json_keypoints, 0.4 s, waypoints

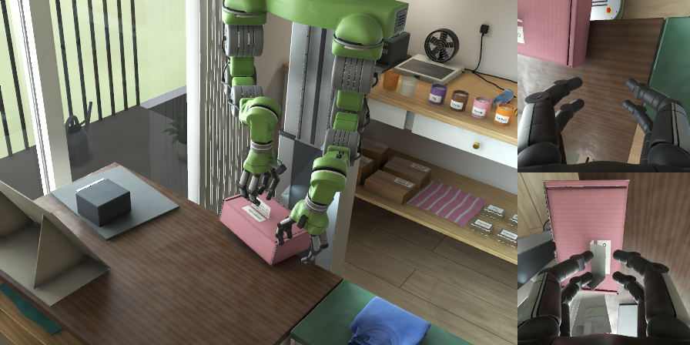R 366 105 1042, 0 0 -100, 99 -13 0, 27, tips 18 -21 146, 18 21 147, -18 21 147, -18 -25 147. L 450 299 1012, 0 -26 -97, 0 97 -26, 60, tips 18 38 146, 18 -38 146, -18 -38 147, -18 38 147. Base. Camera 1520 946 1968, -69 -51 -51, -61 79 5
{"right": {"points": [365.9, 104.5, 1162.0, 343.2, 107.8, 1041.9, 389.4, 101.7, 1042.1], "thumb": [18.2, -21.4, 146.4], "index": [18.4, 21.1, 146.5], "middle": [-18.4, 21.1, 147.0], "ring": [-18.4, -25.0, 147.1]}, "left": {"points": [450.0, 329.9, 1128.0, 449.9, 337.5, 1001.7, 449.7, 260.0, 1022.5], "thumb": [18.4, 38.3, 146.3], "index": [18.4, -38.0, 146.4], "middle": [-18.4, -37.9, 146.6], "ring": [-18.4, 38.0, 146.6]}, "base": [0.0, 0.0, 0.000]}

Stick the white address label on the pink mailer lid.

{"right": {"points": [365.4, 105.4, 1179.1, 342.3, 108.4, 1059.1, 388.6, 102.3, 1059.1], "thumb": [18.2, -21.0, 146.4], "index": [18.4, 21.3, 146.5], "middle": [-18.4, 21.2, 146.9], "ring": [-18.4, -20.4, 145.9]}, "left": {"points": [449.9, 329.8, 1128.0, 449.8, 337.3, 1001.8, 449.6, 259.9, 1022.6], "thumb": [18.4, 38.4, 146.3], "index": [18.4, -37.6, 146.3], "middle": [-18.4, -38.4, 146.6], "ring": [-18.4, 38.3, 146.6]}, "base": [0.1, -0.1, 0.000]}
